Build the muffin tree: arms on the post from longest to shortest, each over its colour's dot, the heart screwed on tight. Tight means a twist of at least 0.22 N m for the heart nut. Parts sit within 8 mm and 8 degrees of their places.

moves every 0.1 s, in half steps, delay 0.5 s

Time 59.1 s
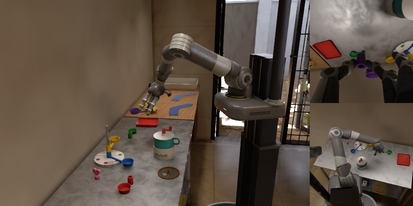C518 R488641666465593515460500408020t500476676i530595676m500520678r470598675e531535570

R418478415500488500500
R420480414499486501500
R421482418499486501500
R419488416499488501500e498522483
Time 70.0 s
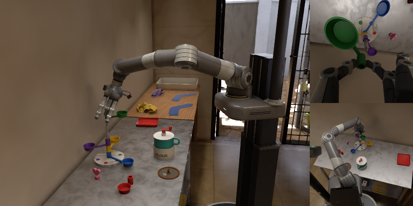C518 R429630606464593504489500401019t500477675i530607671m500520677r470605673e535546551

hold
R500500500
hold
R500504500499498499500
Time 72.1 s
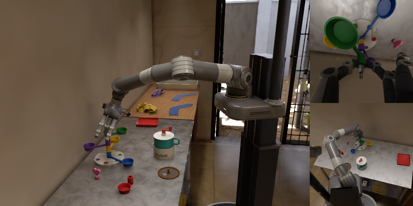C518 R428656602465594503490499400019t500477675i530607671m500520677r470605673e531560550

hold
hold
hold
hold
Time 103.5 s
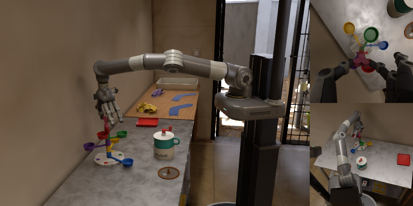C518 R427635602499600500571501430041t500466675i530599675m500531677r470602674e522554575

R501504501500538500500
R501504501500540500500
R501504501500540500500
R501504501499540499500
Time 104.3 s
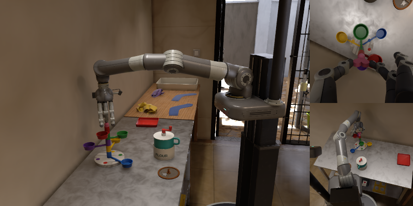C518 R427635602499600500522500402041t500466675i530599675m500531677r470602674e522554575

hold
hold
hold
R501498501t500511498m500483496r500503498
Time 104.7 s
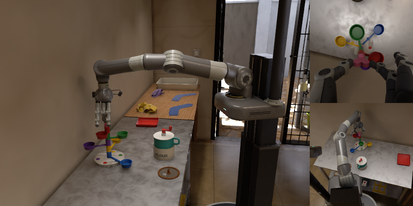C518 R427635602499600500502500400041t500466675i530599675m500531677r470602674e522554575

R501492501t500501500m500499500r500501500
Rt500499500m500501500
Rt500497500m500502500
Rt500496499m500503499
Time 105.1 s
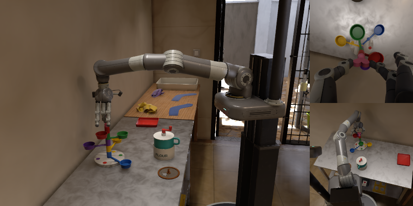C518 R427635602499600500501500400041t500466675i530599675m500531677r470602674e522554575

Rt500492500i500507496m500507500r500507496
R500500500i500514491m500507500r500513491
Ri500519487r500511492
Ri500517487r500510493
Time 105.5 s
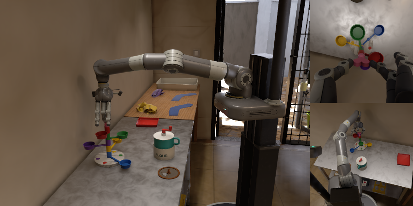C518 R427635603499600500501500400045t500465676i530599675m500533678r470602674e522554575

Ri500512490r500511491
Ri500508494r500510492
hold
Rr500505496
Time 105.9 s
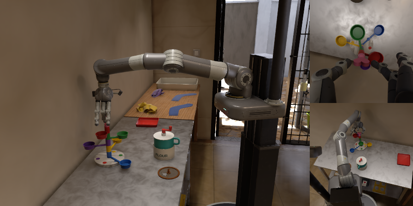C518 R427634603499600500500500400058t500458675i530608670m500539678r470610669e522554575

R501500499r500503497
hold
Rr500502498
Rr500504496
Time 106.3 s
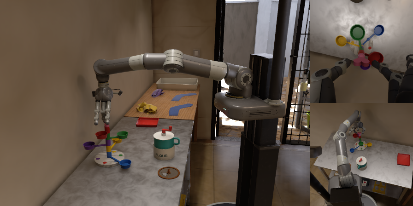C518 R427634603499600500500500400060t500457675i530624658m500541678r470620661e522554575

Ri500500499
R503500500500478500500
R504498499500440500500i500501499
R503498497500414500500
R501498499500408500500
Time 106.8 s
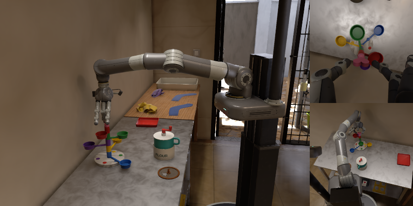C518 R427634602499600500500500400060t500457675i530624657m500541678r470622660e522553574

R501500501500408500500e499504499
R500500503500408500500
R500500500500406500500
R500500500500406500500
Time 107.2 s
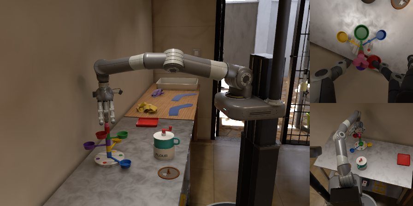C518 R428634602499600500530500405060t500457675i530625656m500541678r470622660e522553574

R500500500499408501500
R500500500499406501500
R500498500500404500500
R500500500500404500500
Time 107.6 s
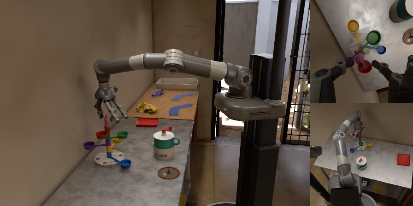C518 R428634602500600500586500448060t500457675i530625657m500541678r470622660e522553574

R500500500499404501500
R500500503499404501500
R500498503501404501500
R500500500501402501500
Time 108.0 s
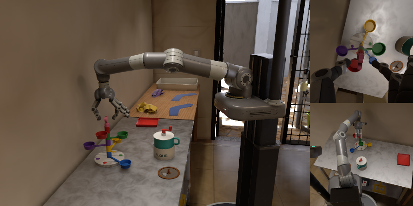C518 R428634602500600499598500519060t500457675i530625657m500541678r470622660e522553575

R500500497499402501500
R501500499500420500500
R501500501500458500500
R500500500500488500500
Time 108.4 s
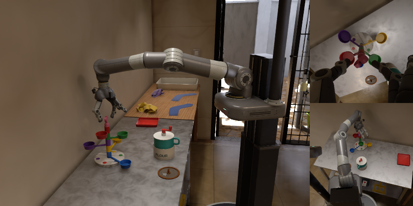C518 R428634603501600499559501581060t500457675i530625657m500541678r470622660e522552576

R500500500
hold
Rt500506500m500494500r500503497
R497500500t500512500m500489500
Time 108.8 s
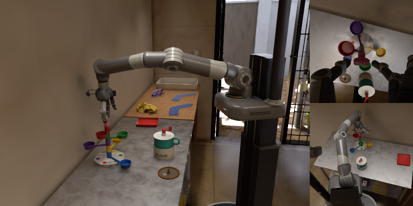C518 R428634602501600499498501600060t500457675i530625657m500541678r470622660e522552577

R497502500m500489500
Rt500504500m500498500
R500502500500506500500t500504499i500497503m500491498r500502498
R500508500500520500500t500512496i500493506m500479493r500499501
R500510500500540500500t500520493i500493506m500468488r500495504
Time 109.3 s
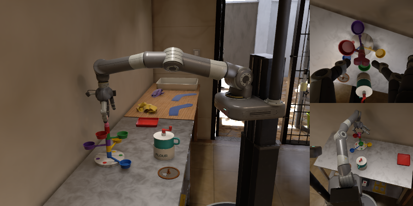C518 R428634602501600499496501600059t500457675i530625657m500540678r470622660e522552577

R499508499499568499500t500519494i500493506m500470489r500493506
R499508499499588499500t500521494i500492506m500468489r500492506
R500508500501596499500t500520494i500492506r500493505
R500508500501598499500i500492506r500495504
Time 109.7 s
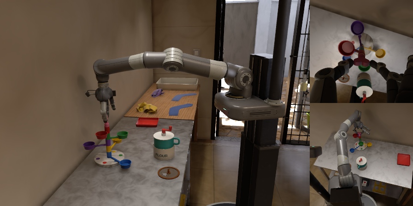C518 R428634603501600499499501600045t500465676i530625657m500533678r470621660e522552577

R499500499500496500500i500492505r500498501
hold
Ri500497502
R500502500i500496502r500497502
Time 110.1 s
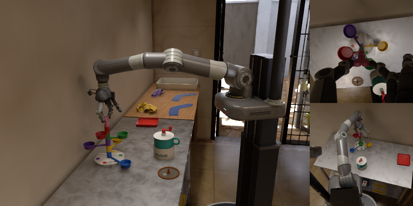C518 R427635603501600499543501590041t500467675i530617664m500531677r470614666e521553577

Ri500495502r500495503
Ri500497502
R500506500500508500500i500496502r500498501
R500512500500524500500i500496502r500498501
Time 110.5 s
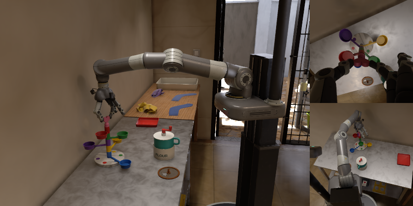C518 R427635603500600499557501582041t500467675i530606671m500531677r470607670e521553577

R500514500500550500500i500498501r500498501
R500512500499576499500i500498500
R499512501500592497500
R500510508502596496500t500519495i500498501m500474491r500498501
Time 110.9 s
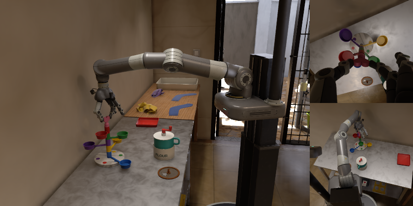C518 R427635603500600499558500582041t500467675i530602673m500531677r470604673e521553577

R501508513501596499500t500513497i500496502m500486496
R502506514501596499500t500507500m500497502r500498501
R502504511500596497500t500502501m500505504r500498501
R502506509500594497500t500498502m500507504
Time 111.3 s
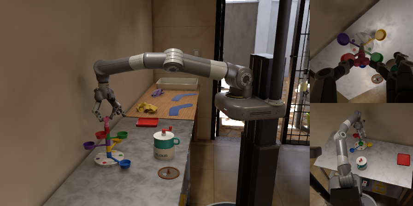C518 R428635601500600498583501556030t500470674i530599675m500524675r470602674e522553576

R502506509500578497500t500496502m500508503
R503500506501556499500t500499502i500503498m500503502r500501499
R501498501500540500500t500494502i500508496m500508502r500503498
R501500499500536500500t500492502i500523486m500511502r500521486
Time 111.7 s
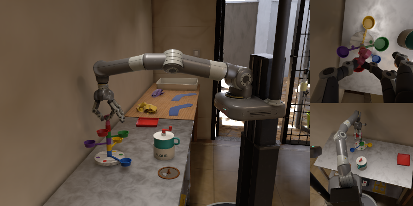C518 R427636601500600499599500488003t500481672i530595676m500508671r470600674e521554576

R500500500500538500500i500522487
R500498500500526500500i500519487m500507501r500517488
R501500501501510499500i500512490r500511491
Rt500499500
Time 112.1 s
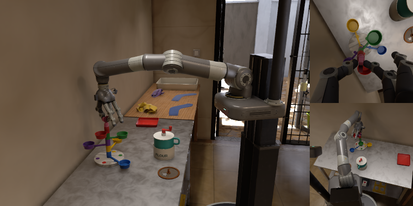C518 R427637603500600499576499435014t500478674i530594677m500516676r470599675e521555576

R500500500i500505496
hold
R500500500500500500500t500492500m500508500
R500500500t500484500m500516500
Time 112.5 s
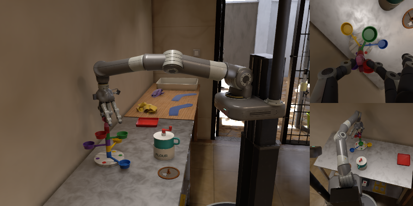C518 R427636602500600499558499418031t500472676i530617663m500526678r470618662e521554576

R500498500t500480500m500520500
hold
R501490501
R501476501500500503500
